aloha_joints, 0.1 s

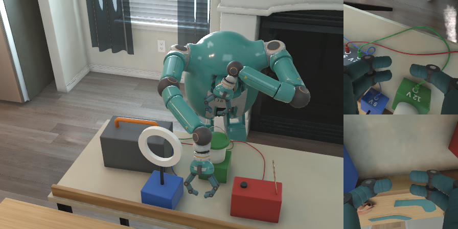R joints 109 39 -97 46 95 -60 -36, 745 -199 897, 38 -5 -92, 34 94 9, 24, tips 0 -21 129, 12 20 131, -12 20 131. L joints 94 28 -54 127 79 -91 15, 297 -90 970, 4 -37 -93, 15 92 -36, 25, tips 0 21 130, 12 -20 130, -12 -20 131. Torso joints 437. Base. Camera 1849 -340 2019, -83 3 -56, 6 100 -3
[1.643, 0.496, -0.950, 2.220, 1.374, -1.585, 0.270, 0.19, 0.000, 0.021, 0.130, 0.012, -0.020, 0.130, -0.012, -0.020, 0.131, 1.899, 0.688, -1.691, 0.808, 1.659, -1.046, -0.637, 0.19, 0.000, -0.021, 0.129, 0.012, 0.020, 0.131, -0.012, 0.020, 0.131, 0.437, 0.000, 0.000, 0.000]

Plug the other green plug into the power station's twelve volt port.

[1.642, 0.496, -0.951, 2.220, 1.374, -1.585, 0.270, 0.19, 0.000, 0.022, 0.130, 0.012, -0.021, 0.130, -0.012, -0.020, 0.131, 1.844, 0.663, -1.682, 0.765, 1.639, -1.002, -0.656, 0.19, 0.000, -0.022, 0.130, 0.012, 0.021, 0.131, -0.012, 0.020, 0.132, 0.437, 0.000, 0.000, 0.000]
